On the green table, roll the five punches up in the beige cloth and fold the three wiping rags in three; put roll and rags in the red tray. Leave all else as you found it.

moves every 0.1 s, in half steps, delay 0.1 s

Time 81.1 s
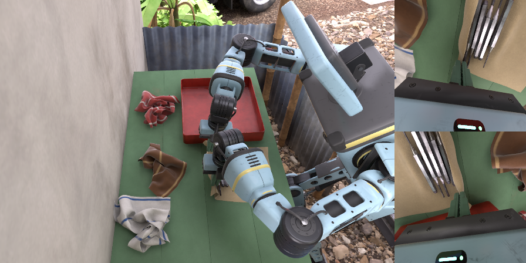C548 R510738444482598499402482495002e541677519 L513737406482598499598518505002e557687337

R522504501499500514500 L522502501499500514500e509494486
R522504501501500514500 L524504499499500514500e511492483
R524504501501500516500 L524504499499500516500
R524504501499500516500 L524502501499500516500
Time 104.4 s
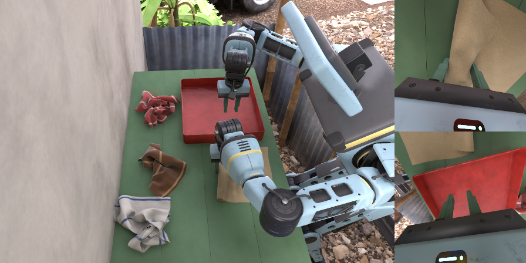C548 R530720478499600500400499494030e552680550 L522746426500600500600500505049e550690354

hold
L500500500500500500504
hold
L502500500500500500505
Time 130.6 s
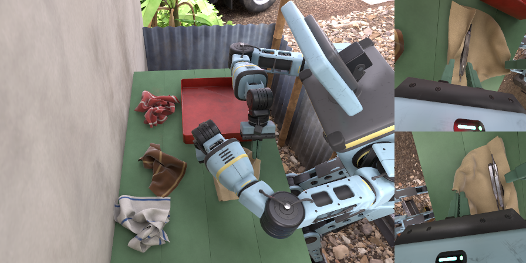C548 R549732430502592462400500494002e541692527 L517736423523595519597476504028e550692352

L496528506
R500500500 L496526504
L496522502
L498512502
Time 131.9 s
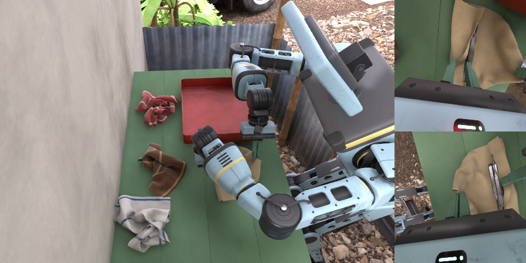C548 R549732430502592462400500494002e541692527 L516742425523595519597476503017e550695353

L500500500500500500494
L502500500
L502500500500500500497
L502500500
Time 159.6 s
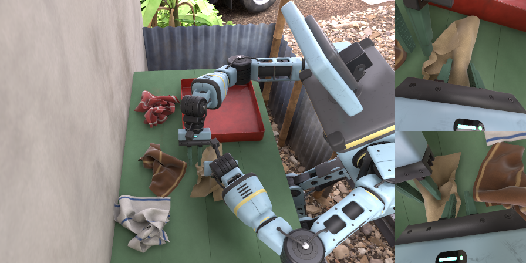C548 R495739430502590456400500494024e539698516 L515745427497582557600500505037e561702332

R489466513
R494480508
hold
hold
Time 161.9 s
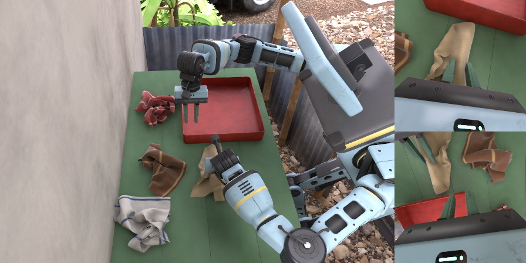C548 R492713462501597477400500494024e543681529 L516738427497582557600500506021e561699332

R499478600512500501500 L504468500500500500505
R497484600512500501500 L506468500500502500505
R499488598510500500500e524486549 L508468500500500500505e502478494
R500492574508500500500 L506476500500500500505
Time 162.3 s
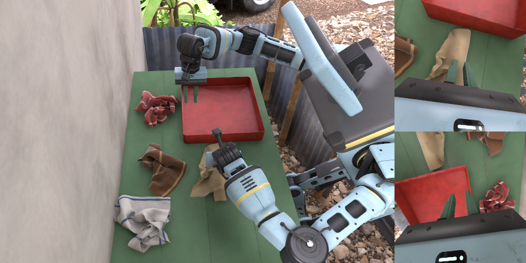C548 R492709484501599485400500494024e547678540 L517731427497582557600500506011e561695332

R500496534 L502488500500500500505
L500498500500500500505
L500502498500500500505
L500500500500500500505
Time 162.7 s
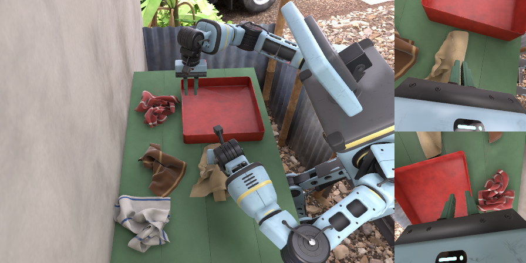C548 R492709488500599486400500494024e548677542 L518729427497582557600500506001e561694332

L500500500500500500505
R500500500500500500516 L500500498500500500510
R504502492 L501492484496500500508
R509502482502500500500 L504482466492500500513
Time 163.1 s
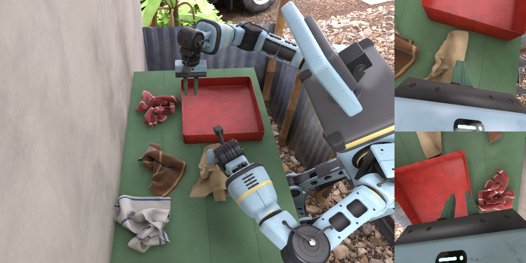C548 R492709488500599486400500494024e548677542 L518729426497583556600500506007e561694331

R513502475504500500500 L504474450488500499500
R517504471506500500500 L505470440484500499512
R518506467 L505470434482502499500
R520506465504500498500 L507472430482502499506e521468477
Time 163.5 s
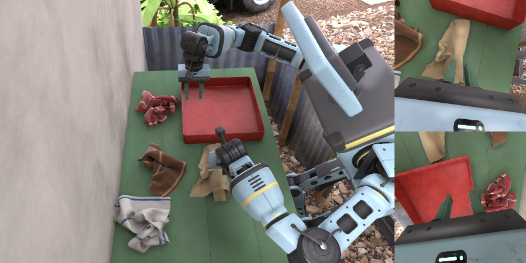C548 R495710482500599490400499494040e547677540 L519722413497588547600500505020e565689326

R522508461504500498500 L508478428482500499500
R524512459504500500508 L508484424480500499506
R524518455504500500500 L508486420480500499500
R526520451506500500508 L508486414478500499505
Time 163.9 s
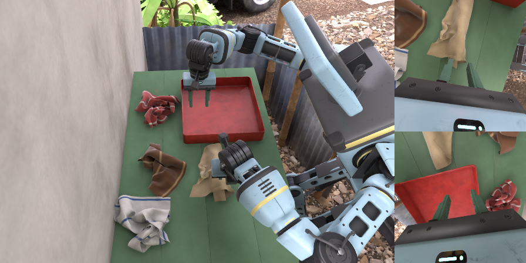C548 R501712473500600493400500494048e545677535 L521718396498594534600500505032e571684321

R531522447 L511488408478500499500e531480472
R531524445504500500508 L511488408478500499505e533480474
R531526445504500500500 L510488410476500499500e531488476
R531528447504500500507 L510490410478500499505e529488479
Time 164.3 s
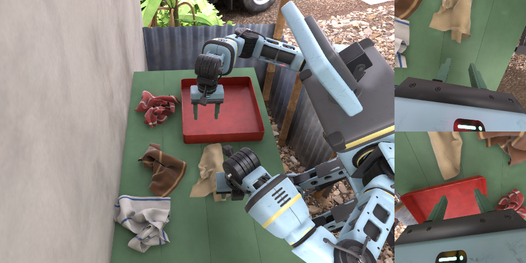C548 R507717461500600497400500494064e543678529 L524715376499598518600500505042e578681315

R528528451504500500500 L510490416480500499500
R526524453502500500504 L510490422480500499503
R522520461502500498500 L507492434482500499500
R518516469 L505494446486500499500
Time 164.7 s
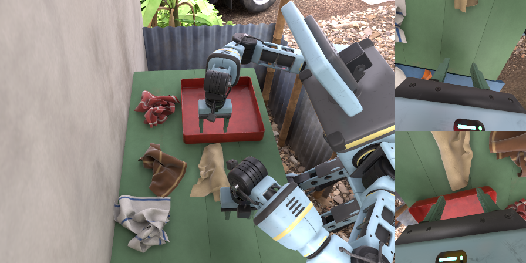C548 R513723451500600499400500494075e541680522 L526713359500600504600500505050e584680311

R511510481502500500500 L504496466492500500500
hold
hold
hold
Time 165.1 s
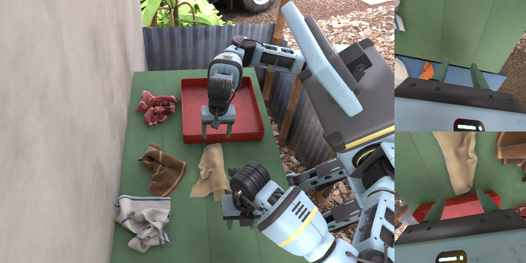C548 R515724448500600500400500494075e541680520 L527713355500600500600500505050e585680310

R501510474500500500496
R505520448500500500489
R507528432
R506532428500500500496
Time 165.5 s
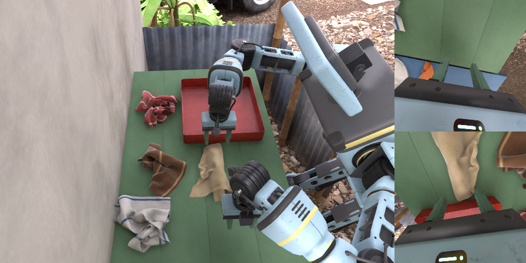C548 R516728439500600500400500494064e539682511 L527713355500600500600500505050e585680310

R505534436
R504534450
R503532472
R503530488
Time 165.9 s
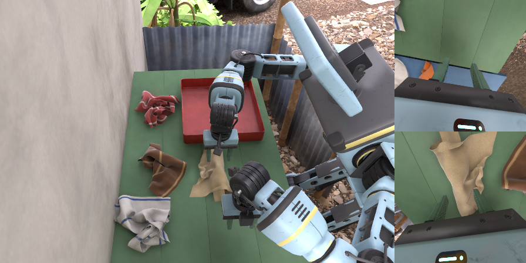C548 R517735428500600501400500494060e539686501 L527713355500600500600500505050e585680310

R500530494
R500532494498500500497
R500532496
R500532496
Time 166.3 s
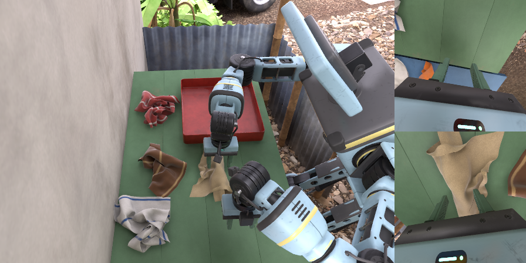C548 R517742427500600500400500494057e539689501 L527713355500600500600500505050e585680310

R500530496
R500526498
R500522498
R500518498
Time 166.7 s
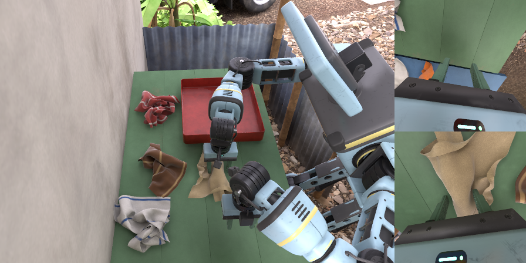C548 R517748426500600500400500494057e539693500 L527713355500600500600500505050e585680310

hold
R500504500
hold
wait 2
R500500500500500500494
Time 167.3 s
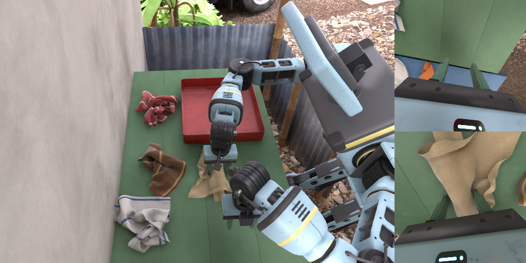C548 R517749426500600500400500494057e539693500 L527713355500600500600500505050e585680310

hold
R500500500500500500494
hold
R502500500500500500494
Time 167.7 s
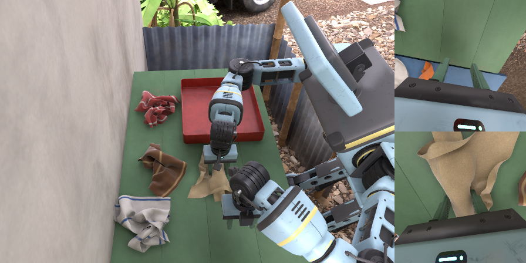C548 R517749426500600500400500494047e539693500 L527713355500600500600500505050e585680310

hold
R500500500500500500494
hold
R500500500500500498494
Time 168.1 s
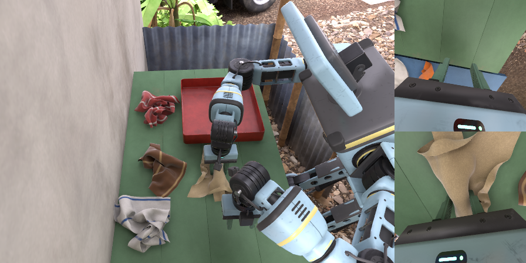C548 R517749426499600500400499494039e539693500 L527713355500600500600500505050e585680310

hold
hold
hold
R500498500e500490500
R500494500
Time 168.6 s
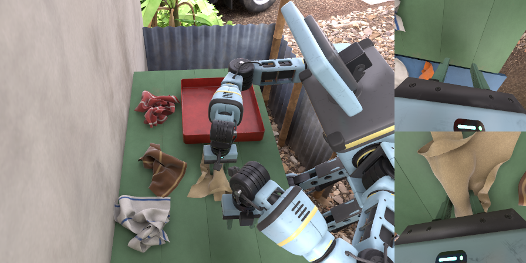C548 R517749426500600500400500494038e539692500 L527713355500600500600500505050e585680310

R500488500
R500482500
R500480500
R500482500
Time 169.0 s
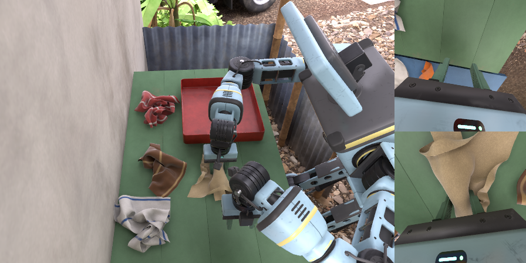C548 R517747426500600500400500494038e539691500 L526713355500600500600500505050e585680310

R500478500
R500478500
R500484500
R500494500500500500494
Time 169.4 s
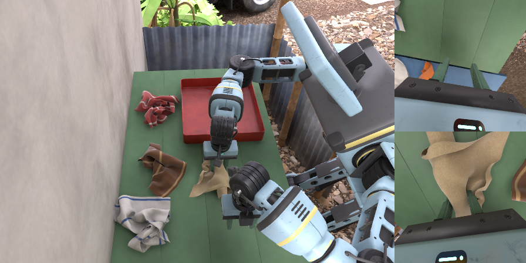C548 R517743426500600500400500494032e539689500 L527712355500600500600500505050e585680310

R500498500
R500500502502500500494
hold
R502502500500500500494
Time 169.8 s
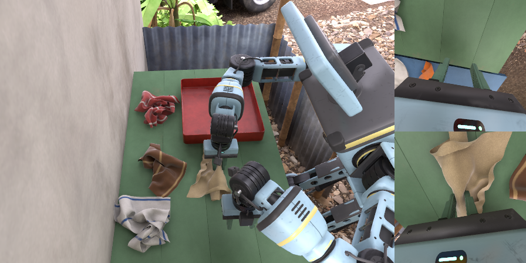C548 R517742426500600500400500494022e539688500 L527713355500600500600500505050e585680310

hold
R500500500500500500495
R500496500
R500498500500500500497
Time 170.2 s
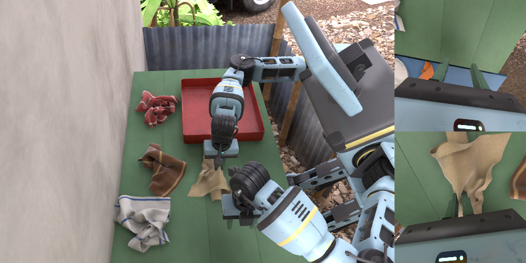C548 R517742426500600500400500494011e539688500 L527713355500600500600500505050e585680310

hold
R500500500500500500497
hold
hold
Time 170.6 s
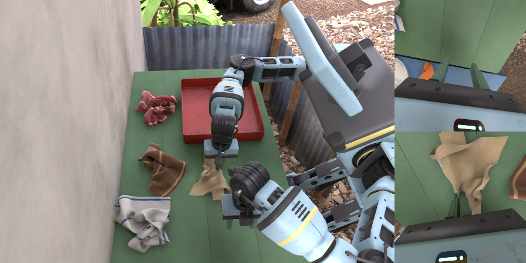C548 R517742426500600500400500494003e539688500 L527713355500600500600500505050e585680310

hold
hold
R500500500500500500504
hold
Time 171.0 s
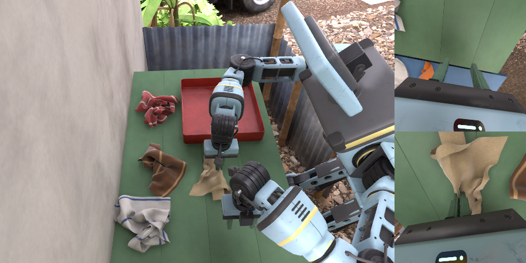C548 R517742426500600500400500494003e539688500 L527713355500600500600500505050e585680310

hold
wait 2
R500502500500500500511 L500502504
R500510500500500500527 L500504508500500500505
R498512500 L499506512
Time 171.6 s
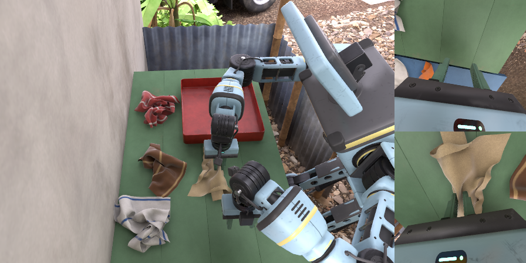C548 R517743426500600500400500494028e539689500 L527713356500600500600500505055e585680310

R498508500500500500514 L499508514
L497510520
R498502502500500500510 L495510526500500500505
R498500506 L492510534
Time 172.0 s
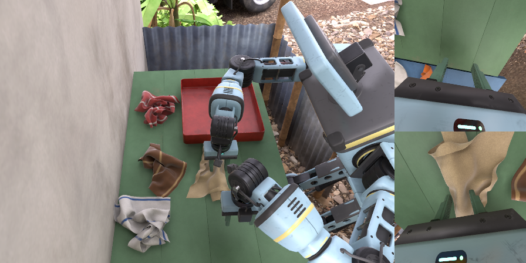C548 R517744426500600500400500494052e539689500 L526715360500600500600500505060e582680312

R498498508500500500510 L492512538502500500504
R500484510 L492514544506500500500
R499468516500500500508 L494516548510500500506
R499456522 L494516550512500501500
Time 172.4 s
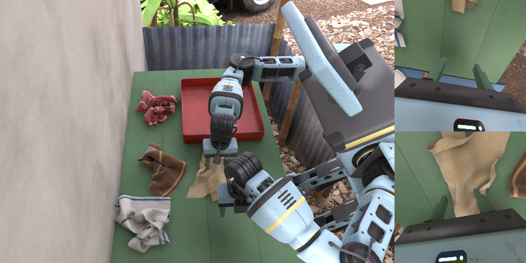C548 R516741429500600500400500494070e539688502 L524718370500600504600500505070e578681315

R499454526500500500505 L492516548514500501504e486506509
R498462532 L492518542514500501500e492506506
R498472540500500500504 L494520536512500501504
R496478546 L494520534510500500500
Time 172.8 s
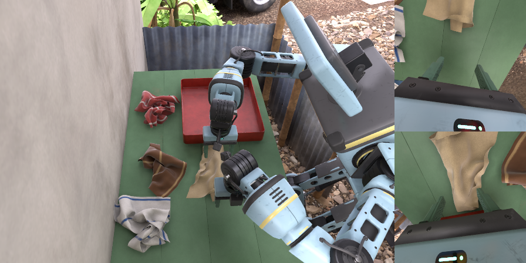C548 R516732436500600500400500494079e539684509 L522722379499599514600500505078e575683317

R495480552500500498504 L494518532508500500504
R495482554 L495518528506500500500
R495484552500500500500 L495516526506500500503
R496488544 L495514522506500500500
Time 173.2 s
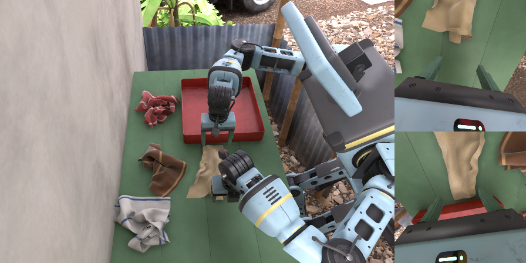C548 R515728447500600500400500494083e540682519 L521726385499598519600500505085e573686319

R496490534 L497512516506500500500
R499494520 L498506508
R500498506500500500503 L500502502
hold
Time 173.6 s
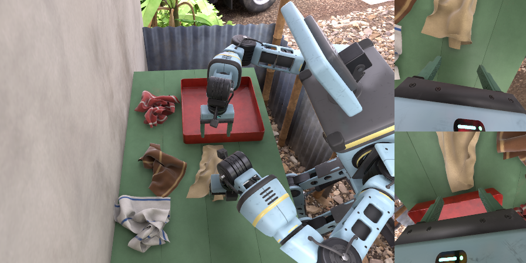C548 R514727452500600500400500494086e541682524 L521727388499598521600500505085e572687319

hold
hold
hold
R500510498 L495506520
R502520496500500500495 L492514540
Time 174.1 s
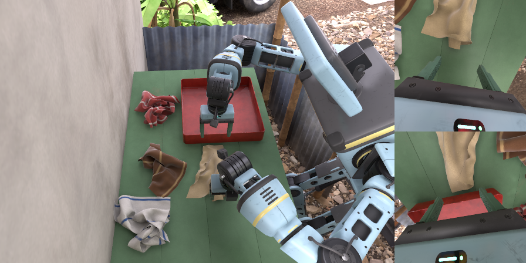C548 R514727452500600500400500494086e541682523 L520728389499598521600500505085e571687320

R502528494 L487522555e466500536
R500532494 L487524557
R500534494 L490524550
R502534496 L492528538
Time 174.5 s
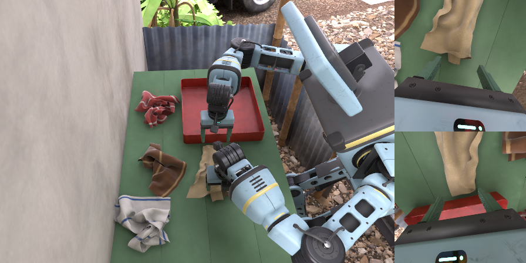C548 R515734451500600500400500494081e541686523 L518733401499598521600500505085e564688328

R502532498 L495528522
R500534498500500500497 L498528510
R500534498 L498530504
R500534500 L500530504
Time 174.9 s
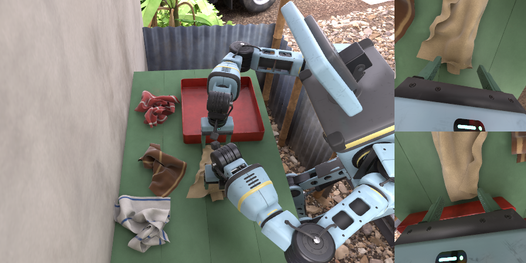C548 R515742450500600500400500494078e540690523 L517740404499598521600500505085e562691330

R500532500 L500530502
R500530500 L500528502
R500526500 L500526502
R500520500 L500522502
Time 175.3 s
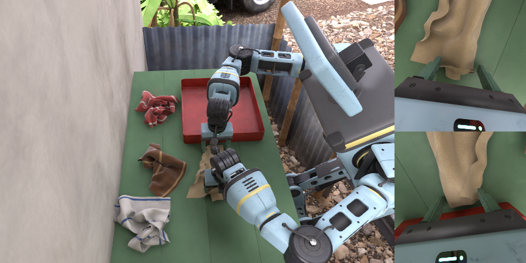C548 R515748450500600500400500494078e540693523 L517746405499598521600500505085e562695330

R500512500
L500502500
hold
hold
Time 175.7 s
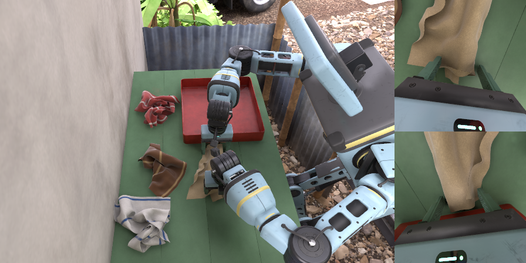C548 R515749450499600500400499494079e540694523 L517747405498598521600500505085e562695330

hold
hold
R500504500500500498493 L500502500500500500493
hold
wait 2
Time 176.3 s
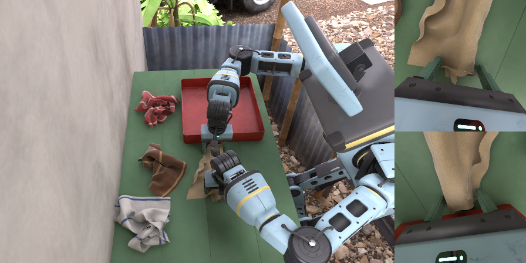C548 R515749450499600500400499494072e540694523 L517747405498598521600501505085e562695330

L498502500
hold
L500502500
hold
R502506498500500498494 L500502500500500498493
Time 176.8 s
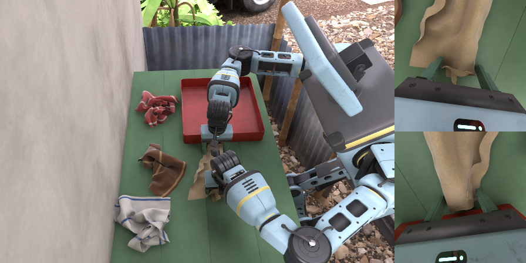C548 R515749450499600500400499494072e540694523 L517747405498598521600501505078e562695330

hold
hold
hold
hold
hold
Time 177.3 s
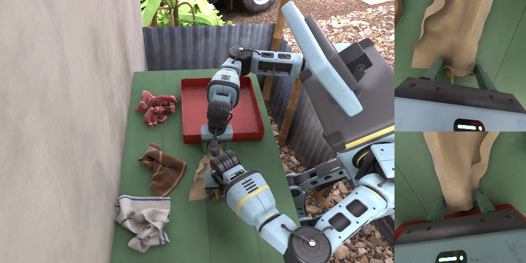C548 R515749450499600500400499495066e540694523 L517747405498598521600500505071e562695330

hold
hold
hold
hold
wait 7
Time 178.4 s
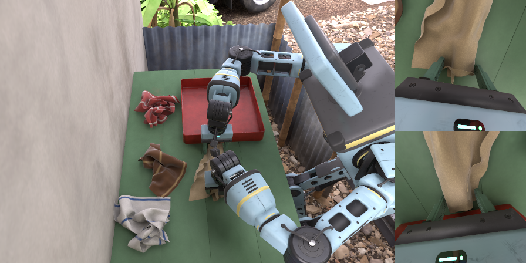C548 R515749450499600500400499495066e540694523 L517747405498598521600500505071e562695330

hold
hold
hold
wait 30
R502504500500500498493 L500502500500500500492
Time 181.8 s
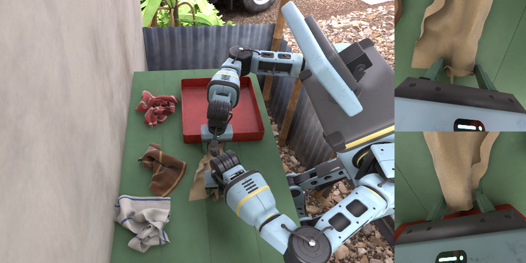C548 R515749450499600500400499495066e540694523 L517747405498598521600500505071e562695330

Le500492500
hold
hold
hold
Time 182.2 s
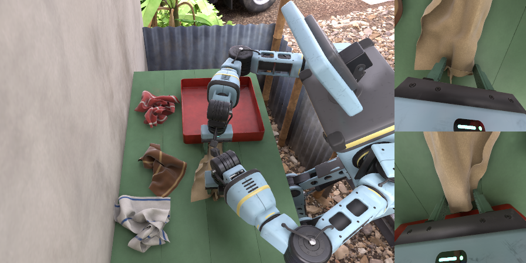C548 R515749450499600500400499495059e540694523 L517747405498598521600501505063e562694330

R502506500500500498493 L500502502500500498493
hold
hold
L500502500
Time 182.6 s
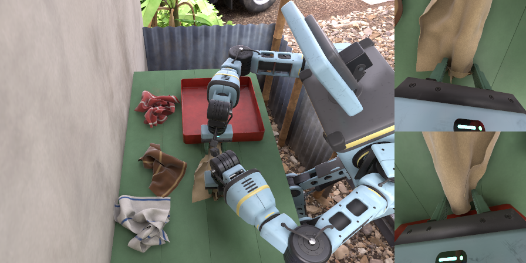C548 R515749450499600500400499495052e540694523 L516747405499598521600500505057e562694330

R502506500500498498493 L500502500500500500493
hold
R502506500
hold
R502506500500500496493 L500502502500500498493
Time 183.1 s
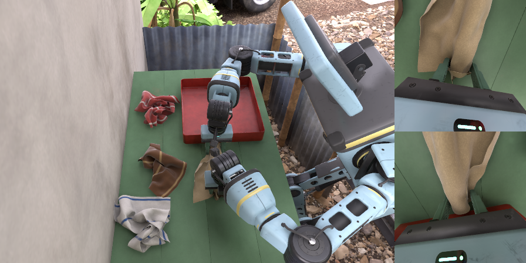C548 R515749450499600499400499494045e540694523 L516747405498598521600501505050e562694330

hold
R502506500
hold
R502506500500500498494 L500502500500500500492
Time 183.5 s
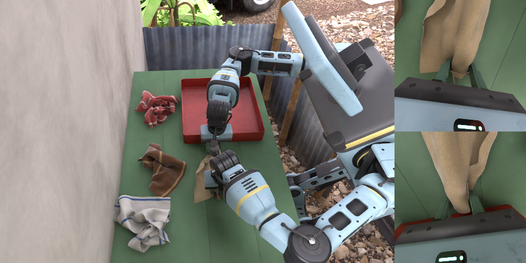C548 R515749450499600500400499494039e540694523 L516747405499598521600500506043e562694331

hold
hold
hold
R502506500500500498493 L498502500500500500493
